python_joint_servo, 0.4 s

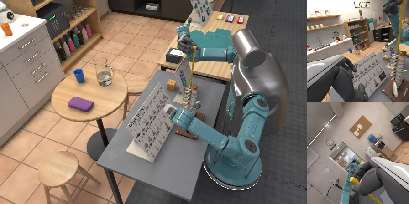R joints 87 15 -25 98 109 -65 75, 414 28 1319, -69 73 2, 73 69 -2, 12, tips 15 31 124, 24 58 126, 7 58 125. L joints 122 72 -85 89 130 -77 -4, 490 311 1118, -21 -43 -88, -82 57 -8, 25, tips 16 -18 107, 16 -75 108, 6 -43 74. Torso joints 220. Base. Camera 481 1079 1988, 10 -70 -71, -99 -11 -4
right.servo_j([1.511, 0.254, -0.444, 1.710, 1.907, -1.133, 1.307])
right.gripper.move(0.012)
right.move_thumb(0.015, 0.031, 0.124)
right.move_index(0.024, 0.058, 0.126)
right.move_middle(0.007, 0.058, 0.125)
left.servo_j([2.125, 1.264, -1.490, 1.562, 2.278, -1.348, -0.075])
left.gripper.move(0.025)
left.move_thumb(0.016, -0.018, 0.107)
left.move_index(0.016, -0.075, 0.108)
left.move_middle(0.006, -0.043, 0.074)
torso.move(0.220)
base.move(0.000, 0.000, 0.000)

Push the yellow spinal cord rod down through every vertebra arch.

right.servo_j([1.477, 0.260, -0.446, 1.734, 1.902, -1.128, 1.296])
right.gripper.move(0.000)
right.move_thumb(0.015, 0.041, 0.121)
right.move_index(0.023, 0.054, 0.124)
right.move_middle(0.006, 0.053, 0.124)
left.gripper.move(0.026)
